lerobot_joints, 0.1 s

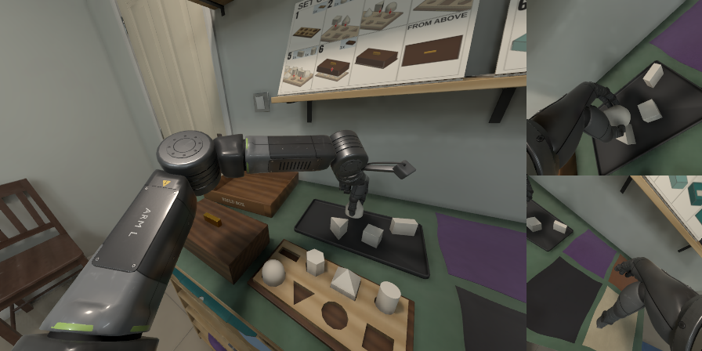R joints 140 65 -82 105 -86 101 -140, 440 -320 283, 0 0 -100, 100 0 0, 96, tips 15 -12 123, 21 106 124, 4 106 125, -13 107 122, -28 104 102. L joints 128 25 -112 83 85 -60 57, 641 92 106, 1 0 -100, -100 9 -1, 39, tips 15 -19 124, 24 -72 125, 6 -73 125, -10 -42 56, -22 -42 51. Torso joints 176. Base. Head 34 17. Camera 162 52 429, 72 54 -43, 56 -82 -10
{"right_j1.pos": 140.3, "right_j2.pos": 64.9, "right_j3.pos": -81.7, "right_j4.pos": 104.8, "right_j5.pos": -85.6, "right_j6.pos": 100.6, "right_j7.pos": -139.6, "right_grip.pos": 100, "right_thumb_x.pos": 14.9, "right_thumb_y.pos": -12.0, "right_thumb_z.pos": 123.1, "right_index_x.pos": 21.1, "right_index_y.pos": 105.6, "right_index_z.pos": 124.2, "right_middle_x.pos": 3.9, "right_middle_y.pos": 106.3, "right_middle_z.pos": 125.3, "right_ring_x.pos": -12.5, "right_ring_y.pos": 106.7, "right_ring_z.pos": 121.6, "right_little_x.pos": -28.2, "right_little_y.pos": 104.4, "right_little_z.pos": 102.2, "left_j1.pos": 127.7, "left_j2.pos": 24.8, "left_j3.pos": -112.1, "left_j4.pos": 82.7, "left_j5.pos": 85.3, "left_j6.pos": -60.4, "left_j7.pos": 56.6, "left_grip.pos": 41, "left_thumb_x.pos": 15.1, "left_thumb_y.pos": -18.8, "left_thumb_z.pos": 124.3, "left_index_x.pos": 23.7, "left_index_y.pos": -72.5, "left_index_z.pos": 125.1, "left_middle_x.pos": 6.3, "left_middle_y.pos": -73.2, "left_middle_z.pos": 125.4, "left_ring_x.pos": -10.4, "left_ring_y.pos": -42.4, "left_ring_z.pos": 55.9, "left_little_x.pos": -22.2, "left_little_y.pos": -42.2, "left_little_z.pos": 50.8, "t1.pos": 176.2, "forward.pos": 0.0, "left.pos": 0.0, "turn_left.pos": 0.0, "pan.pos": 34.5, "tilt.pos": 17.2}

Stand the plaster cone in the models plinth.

{"right_j1.pos": 140.0, "right_j2.pos": 65.0, "right_j3.pos": -81.9, "right_j4.pos": 105.0, "right_j5.pos": -85.8, "right_j6.pos": 100.3, "right_j7.pos": -139.5, "right_grip.pos": 100, "right_thumb_x.pos": 14.9, "right_thumb_y.pos": -12.0, "right_thumb_z.pos": 123.1, "right_index_x.pos": 21.1, "right_index_y.pos": 105.6, "right_index_z.pos": 124.3, "right_middle_x.pos": 3.9, "right_middle_y.pos": 106.3, "right_middle_z.pos": 125.3, "right_ring_x.pos": -12.6, "right_ring_y.pos": 106.7, "right_ring_z.pos": 121.6, "right_little_x.pos": -28.2, "right_little_y.pos": 104.3, "right_little_z.pos": 102.2, "left_j1.pos": 129.3, "left_j2.pos": 27.6, "left_j3.pos": -111.8, "left_j4.pos": 90.8, "left_j5.pos": 83.2, "left_j6.pos": -62.0, "left_j7.pos": 61.9, "left_grip.pos": 26, "left_thumb_x.pos": 16.2, "left_thumb_y.pos": -36.6, "left_thumb_z.pos": 120.4, "left_index_x.pos": 22.6, "left_index_y.pos": -63.5, "left_index_z.pos": 123.3, "left_middle_x.pos": 6.1, "left_middle_y.pos": -64.0, "left_middle_z.pos": 123.0, "left_ring_x.pos": -10.6, "left_ring_y.pos": -42.6, "left_ring_z.pos": 55.8, "left_little_x.pos": -21.8, "left_little_y.pos": -42.2, "left_little_z.pos": 50.7, "t1.pos": 178.0, "forward.pos": 0.0, "left.pos": 0.1, "turn_left.pos": 0.0, "pan.pos": 34.5, "tilt.pos": 17.2}
